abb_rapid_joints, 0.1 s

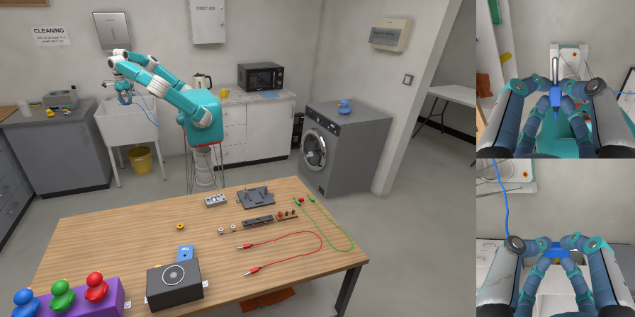R joints 131 49 -87 73 129 -106 101, 437 -140 384, 1 0 -100, 71 -71 1, 17, tips 0 -15 122, 16 0 122, 0 16 122, -15 0 122. L joints 132 49 -91 72 -49 106 8, 443 149 383, -1 0 -100, 71 -70 -1, 17, tips 0 15 122, 15 0 122, 0 -16 123, -16 0 122. Torso joints 419. Base. Camera 308 1678 829, -29 -81 -51, -94 33 -1
T_ROB_R: MoveAbsJ [131.0,48.8,-87.2,73.4,129.1,-106.3,100.6], vmax, fine, tool0;
T_ROB_R: g_MoveTo 17.4;
T_ROB_R: Set_thumb [0.0,-15.1,122.1];
T_ROB_R: Set_index [15.9,0.0,122.3];
T_ROB_R: Set_middle [0.0,15.7,122.4];
T_ROB_R: Set_ring [-15.5,0.0,122.2];
T_ROB_L: MoveAbsJ [131.9,49.0,-90.7,72.1,-49.4,106.0,8.3], vmax, fine, tool0;
T_ROB_L: g_MoveTo 17.1;
T_ROB_L: Set_thumb [0.0,14.6,122.4];
T_ROB_L: Set_index [15.3,0.0,122.4];
T_ROB_L: Set_middle [0.0,-15.9,122.6];
T_ROB_L: Set_ring [-15.8,0.0,122.0];
Set_torso [419.1];
Set_base [0.0,0.0,0.0];

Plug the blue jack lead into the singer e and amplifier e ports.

T_ROB_R: MoveAbsJ [130.9,48.7,-87.2,73.3,129.0,-106.3,100.5], vmax, fine, tool0;
T_ROB_R: g_MoveTo 2.3;
T_ROB_R: Set_thumb [-1.0,8.2,107.8];
T_ROB_R: Set_index [-24.1,2.0,81.3];
T_ROB_R: Set_middle [-1.0,-25.3,76.4];
T_ROB_R: Set_ring [23.6,2.0,83.2];
T_ROB_L: MoveAbsJ [131.9,49.0,-90.7,71.9,-49.5,106.1,8.2], vmax, fine, tool0;
T_ROB_L: g_MoveTo 2.0;
T_ROB_L: Set_thumb [1.0,-9.5,106.4];
T_ROB_L: Set_index [-24.7,-6.0,84.4];
T_ROB_L: Set_middle [2.0,26.1,78.5];
T_ROB_L: Set_ring [23.2,-6.0,84.0];
Set_base [-1.1,-0.2,0.2];
